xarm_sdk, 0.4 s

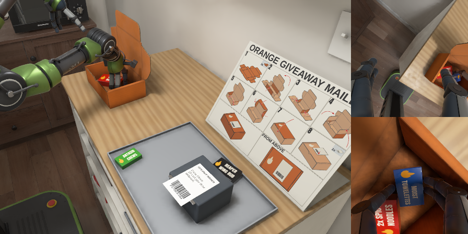R 549 -2 22, 7 -6 -100, -67 -74 0, 60, tips 0 -39 145, 12 38 147, -12 38 147. L 464 307 182, 30 -1 -95, 51 -85 17, 126, tips 0 76 146, 12 -74 147, -12 -74 147. Base. Camera 235 -916 624, 41 67 -62, 85 -52 1
right.set_servo_cartesian([549.5, -2.0, 22.2, -179.9, -5.5, -42.3])
right.set_gripper_position(404)
right.move_thumb(0.0, -39.3, 145.3)
right.move_index(11.5, 37.6, 146.7)
right.move_middle(-11.5, 38.0, 146.8)
left.set_servo_cartesian([463.5, 307.2, 181.6, 170.1, -14.6, 33.4])
left.set_gripper_position(850)
left.move_thumb(0.0, 75.7, 145.6)
left.move_index(11.5, -74.3, 146.7)
left.move_middle(-11.5, -73.7, 146.5)
base.move(0.0, 0.0, 0.0)

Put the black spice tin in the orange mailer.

right.set_servo_cartesian([545.7, -6.2, 74.1, -179.9, -5.5, -42.1])
right.set_gripper_position(478)
right.move_thumb(0.0, -47.3, 145.2)
right.move_index(11.5, 46.6, 146.8)
right.move_middle(-11.5, 46.0, 146.8)
left.set_servo_cartesian([463.6, 307.2, 181.5, 170.1, -14.6, 33.4])
left.set_gripper_position(848)
left.move_thumb(0.0, 75.6, 145.6)
left.move_index(11.5, -74.2, 146.8)
left.move_middle(-11.5, -74.0, 146.4)
